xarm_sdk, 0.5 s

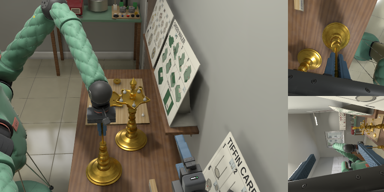R 625 -750 533, 15 99 7, 17 4 -99, 110. L 511 -323 250, 0 1 -100, -97 23 0, 8. Camera 338 -1176 1087, 31 74 -59, 94 -34 5
right.set_servo_cartesian([624.6, -750.5, 533.3, -86.2, -9.1, -9.3])
right.set_gripper_position(850)
left.set_servo_cartesian([511.1, -322.9, 250.4, -180.0, 0.4, -103.0])
left.set_gripper_position(59)

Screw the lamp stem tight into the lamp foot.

right.set_servo_cartesian([624.7, -750.2, 533.4, -86.2, -9.1, -9.2])
left.set_servo_cartesian([510.8, -322.8, 251.7, -180.0, 0.2, -158.7])
left.set_gripper_position(0)
